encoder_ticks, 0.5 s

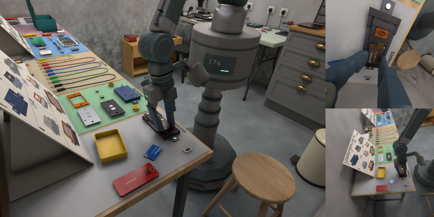R joints 16 59 87 18 40 -84, 615 -119 835, -2 22 -98, -79 59 15, 31. Torso joints 266. Base. Camera 1139 -5 1249, -80 -21 -56, -29 96 5
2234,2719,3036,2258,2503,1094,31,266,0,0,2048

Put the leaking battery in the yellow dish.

2244,2708,3020,2264,2520,1168,23,266,0,0,2048
